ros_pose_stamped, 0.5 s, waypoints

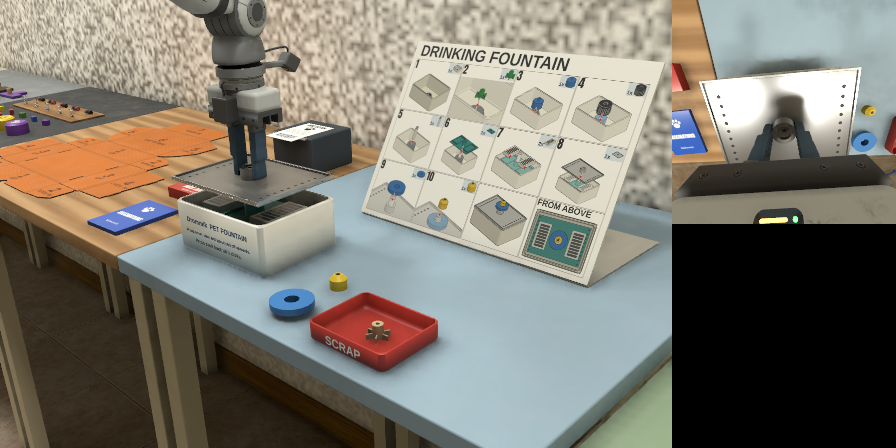R 633 253 125, -1 0 -100, 20 -98 0, 31. Camera 150 -690 444, 52 77 -37, 82 -57 -6
pose: {position: {x: 0.6333, y: 0.2526, z: 0.1253}, orientation: {x: -0.995, y: -0.099, z: 0.005, w: 0.000}}
gripper: {position: 0.0312}

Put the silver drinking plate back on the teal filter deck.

pose: {position: {x: 0.6328, y: 0.2519, z: 0.1127}, orientation: {x: -0.995, y: -0.099, z: 0.005, w: 0.000}}
gripper: {position: 0.0000}
